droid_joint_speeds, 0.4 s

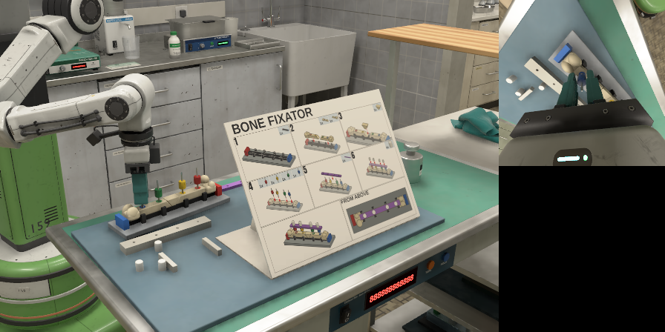R joints 80 60 -92 119 -118 103 165, 668 -90 82, 0 0 -100, -78 63 0, 20. Torso joints 479. Base. Camera 1583 -734 599, -63 68 -38, 73 68 0

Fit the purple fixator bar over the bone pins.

[-0.04, 0.05, 0.09, 0.06, 0.07, 0.07, 0.06, 0.64, 0.000, 0.000, 0.000, 0.000]
